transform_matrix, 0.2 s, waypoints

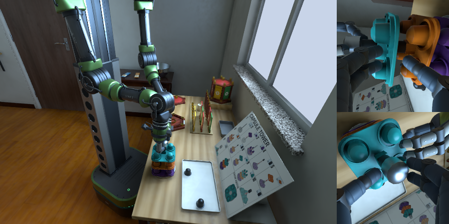R 486 -170 180, -11 42 -90, -22 88 43, 35, tips 0 -25 144, 12 27 146, -12 27 147. L 455 -117 116, 49 -86 -15, -7 13 -99, 27, tips 0 23 146, 12 -22 147, -12 -22 146. Base. Camera 809 -675 722, -44 73 -53, 85 53 3
right matrix: -0.969 -0.225 -0.106 0.486 -0.248 0.875 0.415 -0.170 -0.001 0.429 -0.904 0.180; gripper: 0.035; thumb: 0.000 -0.025 0.144; index: 0.012 0.027 0.146; middle: -0.012 0.027 0.147
left matrix: -0.867 -0.075 0.493 0.455 -0.499 0.127 -0.857 -0.117 0.002 -0.989 -0.147 0.116; gripper: 0.027; thumb: 0.000 0.023 0.146; index: 0.012 -0.022 0.147; middle: -0.012 -0.022 0.146
base: 0.000 0.000 0.000

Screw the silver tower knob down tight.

right matrix: -0.715 -0.633 -0.296 0.488 -0.699 0.649 0.300 -0.171 0.002 0.422 -0.907 0.181; gripper: 0.034
left matrix: -0.867 -0.075 0.493 0.455 -0.499 0.126 -0.858 -0.117 0.002 -0.989 -0.146 0.116; gripper: 0.028
